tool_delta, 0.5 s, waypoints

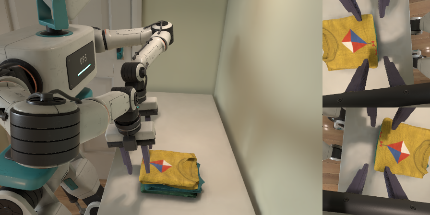R -44 534 630, 14 98 17, 99 -14 -2, 43. L -39 533 752, 14 98 -10, -99 14 2, 40. Base. Camera 630, 2 45 89, 100 -5 0

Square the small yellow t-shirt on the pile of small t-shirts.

R499526500502501501483 L499474500497500500488 B500500500
